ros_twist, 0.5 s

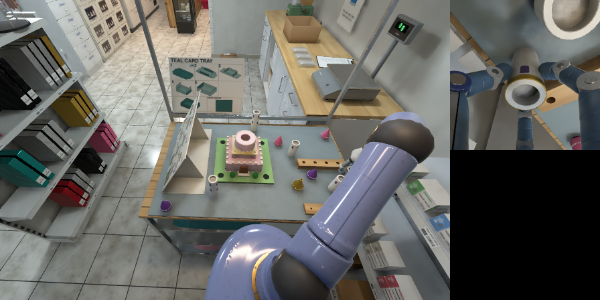R 471 -385 81, 0 0 -100, 88 47 0, 34, tips 0 -25 146, 22 13 146, -22 12 146. Base. Camera 18 153 758, 64 2 -77, 3 -100 0

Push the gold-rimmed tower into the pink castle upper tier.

twist: {linear: {x: 0.020, y: 0.083, z: 0.164}, angular: {x: 0.00, y: 0.00, z: 0.00}}
gripper: {position: 0.020}
thumb: {thumb_x: 0.000, thumb_y: 0.000, thumb_z: 0.000}
index: {index_x: 0.000, index_y: 0.000, index_z: 0.000}
middle: {middle_x: 0.000, middle_y: 0.000, middle_z: 0.000}
cmd_vel: {linear: {x: 0.000, y: 0.000}, angular: {z: 0.000}}
